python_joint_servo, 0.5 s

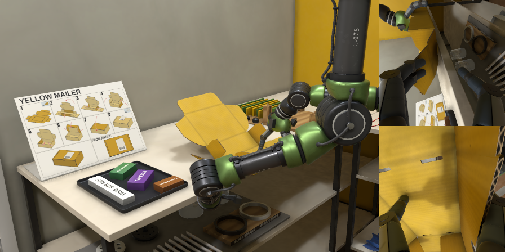R joints -26 -9 99 -17 -53 -141, 443 -54 814, 1 14 -99, -100 8 0, 124, tips 0 -74 143, 12 66 146, -12 68 147. L joints 42 -6 78 41 -77 -122, 420 258 813, 48 -86 -20, 10 27 -96, 63, tips 0 41 145, 12 -39 146, -12 -39 147. Torso joints 703. Base. Camera -307 1022 1306, 72 -64 -28, -67 -74 -5
right.servo_j([-0.450, -0.150, 1.734, -0.290, -0.930, -2.469])
right.gripper.move(0.124)
right.move_thumb(0.000, -0.074, 0.143)
right.move_index(0.012, 0.066, 0.146)
right.move_middle(-0.012, 0.068, 0.147)
left.servo_j([0.742, -0.111, 1.360, 0.722, -1.336, -2.131])
left.gripper.move(0.063)
left.move_thumb(0.000, 0.041, 0.145)
left.move_index(0.012, -0.039, 0.146)
left.move_middle(-0.012, -0.039, 0.147)
torso.move(0.703)
base.move(0.000, 0.000, 0.000)

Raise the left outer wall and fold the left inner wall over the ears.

right.servo_j([-0.433, -0.129, 1.698, -0.246, -0.955, -2.501])
right.gripper.move(0.109)
right.move_thumb(0.000, -0.069, 0.145)
right.move_index(0.012, 0.066, 0.147)
right.move_middle(-0.012, 0.067, 0.147)
left.servo_j([0.436, -0.129, 1.761, 0.410, -1.589, -1.863])
left.move_middle(-0.012, -0.040, 0.147)
